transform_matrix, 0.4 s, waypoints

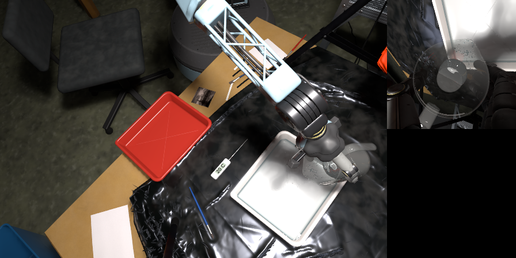R 975 283 160, 19 41 -89, -81 -45 -38, 105, tips 0 -67 176, 30 58 178, 0 62 178, -30 57 178. Camera 1229 24 985, -44 -14 -89, 4 98 -18
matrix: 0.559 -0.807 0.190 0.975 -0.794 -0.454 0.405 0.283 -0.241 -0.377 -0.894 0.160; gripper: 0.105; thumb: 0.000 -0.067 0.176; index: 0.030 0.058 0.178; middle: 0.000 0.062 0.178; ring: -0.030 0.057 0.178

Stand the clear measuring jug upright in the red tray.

matrix: 0.565 -0.787 0.249 0.962 -0.825 -0.549 0.134 0.248 0.031 -0.281 -0.959 0.185; gripper: 0.092; thumb: 0.000 -0.039 0.175; index: 0.030 0.043 0.178; middle: 0.000 0.043 0.178; ring: -0.030 0.043 0.178
